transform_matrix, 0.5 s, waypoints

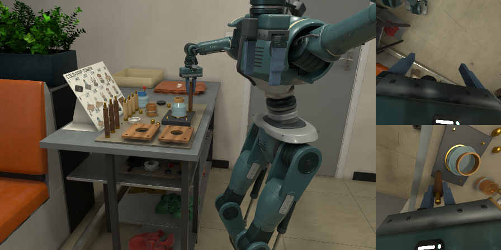R 202 -501 154, 0 -1 -100, 99 16 0, 21. L 289 420 413, 0 0 -100, 0 100 0, 110. Base. Camera 603 1025 534, -23 -91 -34, -97 24 2
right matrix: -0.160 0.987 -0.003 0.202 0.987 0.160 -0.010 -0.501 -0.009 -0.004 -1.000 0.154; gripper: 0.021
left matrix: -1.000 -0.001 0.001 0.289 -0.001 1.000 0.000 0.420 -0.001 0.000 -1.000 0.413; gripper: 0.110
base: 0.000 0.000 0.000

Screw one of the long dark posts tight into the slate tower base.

right matrix: 0.841 0.541 -0.011 0.203 0.541 -0.841 -0.002 -0.499 -0.010 -0.004 -1.000 0.154; gripper: 0.000
left matrix: -1.000 0.000 0.000 0.290 0.000 1.000 0.000 0.420 0.000 0.000 -1.000 0.413
